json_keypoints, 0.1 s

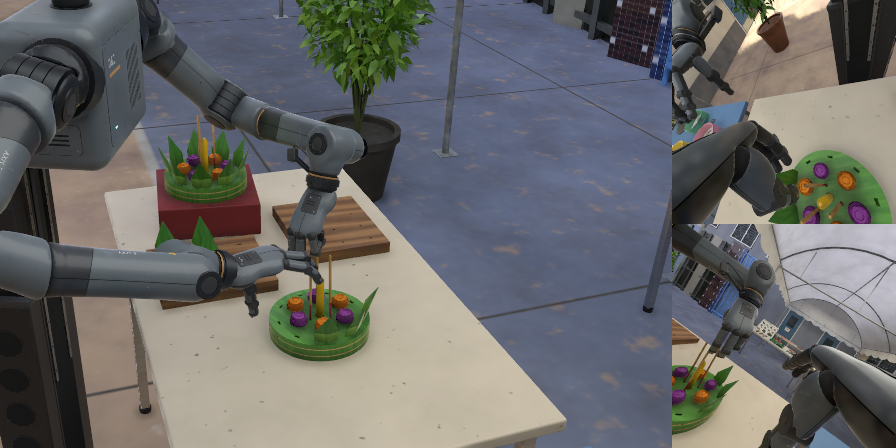R 417 -159 272, 37 35 -86, 76 42 50, 96, tips 17 -13 122, 29 106 123, 6 107 125, -18 107 121. L 451 64 223, 14 24 -96, 42 86 28, 26, tips 17 -25 124, 25 -68 125, 6 -68 125, -13 -41 66. Base. Camera 547 -1357 1038, -3 88 -47, 100 5 3
{"right": {"points": [372.7, -200.4, 375.5, 373.4, -183.4, 243.3, 461.3, -134.4, 301.0], "thumb": [16.9, -12.8, 121.9], "index": [29.1, 106.0, 123.5], "middle": [5.6, 107.1, 124.6], "ring": [-18.0, 106.9, 121.1]}, "left": {"points": [434.7, 34.4, 338.2, 461.0, 83.6, 229.5, 441.8, 43.9, 216.6], "thumb": [16.7, -25.4, 123.6], "index": [25.4, -67.8, 124.7], "middle": [5.6, -67.8, 124.8], "ring": [-13.1, -40.6, 66.5]}, "base": [0.0, 0.0, 0.000]}

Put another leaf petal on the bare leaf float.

{"right": {"points": [372.7, -200.8, 375.5, 373.4, -183.8, 243.3, 461.3, -134.8, 301.0], "thumb": [16.8, -12.7, 121.9], "index": [29.1, 105.9, 123.5], "middle": [5.6, 107.0, 124.6], "ring": [-18.0, 106.8, 121.1]}, "left": {"points": [398.8, 75.8, 340.2, 439.5, 114.6, 231.8, 408.5, 83.9, 218.7], "thumb": [16.8, -25.4, 123.5], "index": [25.2, -67.8, 124.7], "middle": [5.6, -67.9, 124.7], "ring": [-13.4, -40.7, 66.0]}, "base": [0.0, 0.1, 0.000]}
